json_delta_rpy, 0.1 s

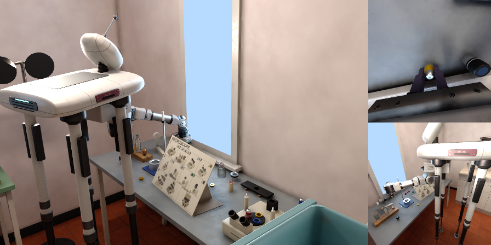R 832 -4 26, 13 -3 -99, 31 95 1, 23. Base. Camera -1033 -1302 1026, 77 54 -33, 56 -83 -3

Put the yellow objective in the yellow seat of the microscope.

{"arm": {"position": {"x": 0.0, "y": -0.2, "z": 3.0}, "grip": 0.16}}
